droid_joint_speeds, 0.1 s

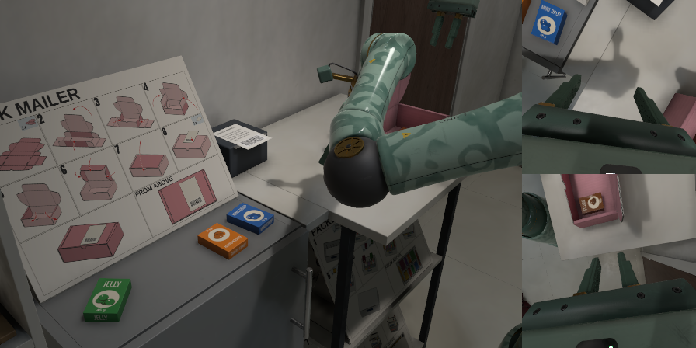R joints 84 55 -53 80 144 -130 -18, 541 -350 206, 0 37 -93, 100 1 0, 29. L joints 71 37 -63 118 98 -134 131, 508 174 108, 38 11 -92, 27 -96 0, 89. Torso joints 279. Base. Camera 33 927 542, 58 -65 -49, -75 -66 -1

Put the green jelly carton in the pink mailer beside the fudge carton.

[0.03, 0.00, -0.01, 0.00, 0.02, -0.02, 0.02, 0.74, -0.34, 0.65, 0.49, -0.01, -0.26, 0.45, -0.71, 0.17, -0.007, 0.000, 0.000, 0.00]
